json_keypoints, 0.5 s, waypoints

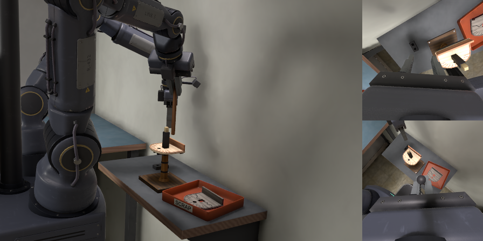R 390 -77 350, 42 39 -82, 69 -73 0, 8. L 537 194 185, 0 0 -100, -50 -86 1, 46. Base. Camera -221 -1086 531, 52 83 -22, 85 -52 6
{"right": {"points": [340.4, -124.7, 448.0, 380.7, -67.0, 349.8, 400.2, -87.6, 349.8]}, "left": {"points": [537.7, 194.8, 305.2, 520.6, 165.6, 185.4, 553.8, 222.7, 185.0]}, "base": [0.0, 0.0, 0.000]}

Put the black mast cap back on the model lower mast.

{"right": {"points": [340.5, -124.6, 448.0, 381.8, -68.0, 349.8, 399.4, -86.6, 349.8]}, "left": {"points": [549.7, 240.1, 210.1, 548.8, 206.7, 90.2, 550.6, 272.7, 90.0]}, "base": [-0.2, 0.0, 0.000]}
